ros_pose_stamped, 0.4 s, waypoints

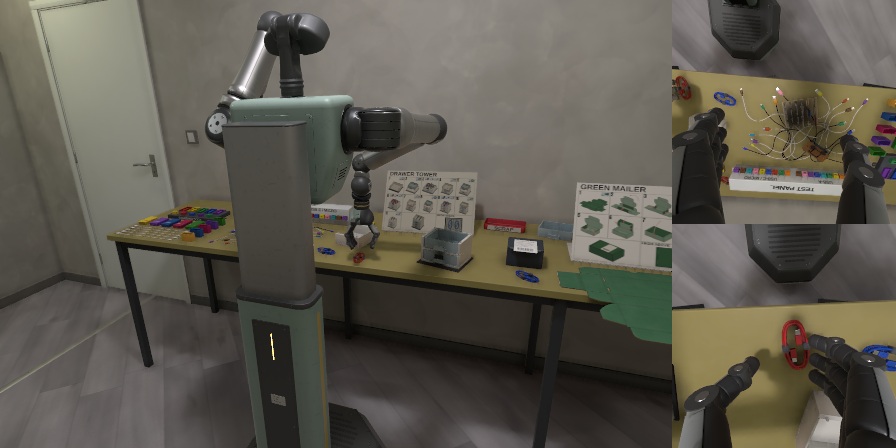R 418 -69 70, -1 0 -100, -3 100 0, 56, tips 0 -38 145, 23 36 147, 0 36 146, -23 36 146. L 403 330 337, 0 1 -100, 0 100 1, 126, tips 0 76 145, 23 -74 147, 0 -74 147, -23 -74 147. Base. Camera -979 -530 659, 88 36 -32, 36 -93 -4
right_pose: {position: {x: 0.4182, y: -0.0688, z: 0.0697}, orientation: {x: 0.015, y: -1.000, z: 0.001, w: 0.004}}
right_gripper: {position: 0.0564}
right_thumb: {thumb_x: 0.0000, thumb_y: -0.0377, thumb_z: 0.1451}
right_index: {index_x: 0.0230, index_y: 0.0359, index_z: 0.1465}
right_middle: {middle_x: 0.0000, middle_y: 0.0364, middle_z: 0.1464}
right_ring: {ring_x: -0.0230, ring_y: 0.0361, ring_z: 0.1465}
left_pose: {position: {x: 0.4028, y: 0.3297, z: 0.3366}, orientation: {x: -0.002, y: 1.000, z: 0.003, w: 0.002}}
left_gripper: {position: 0.1261}
left_thumb: {thumb_x: 0.0000, thumb_y: 0.0757, thumb_z: 0.1449}
left_index: {index_x: 0.0230, index_y: -0.0741, index_z: 0.1465}
left_middle: {middle_x: 0.0000, middle_y: -0.0741, middle_z: 0.1465}
left_ring: {ring_x: -0.0230, ring_y: -0.0741, ring_z: 0.1465}
base: {forward: 0.0000, left: 0.0000, turn_left: 0.000}

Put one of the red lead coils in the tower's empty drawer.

right_pose: {position: {x: 0.4109, y: -0.0479, z: 0.0619}, orientation: {x: 0.053, y: -0.999, z: 0.001, w: 0.003}}
right_gripper: {position: 0.0573}
right_thumb: {thumb_x: 0.0000, thumb_y: -0.0383, thumb_z: 0.1452}
right_index: {index_x: 0.0230, index_y: 0.0364, index_z: 0.1466}
right_middle: {middle_x: 0.0000, middle_y: 0.0369, middle_z: 0.1465}
right_ring: {ring_x: -0.0230, ring_y: 0.0366, ring_z: 0.1465}
left_pose: {position: {x: 0.4025, y: 0.3301, z: 0.3362}, orientation: {x: -0.001, y: 1.000, z: 0.001, w: 0.003}}
base: {forward: 0.0002, left: -0.0003, turn_left: 0.000}
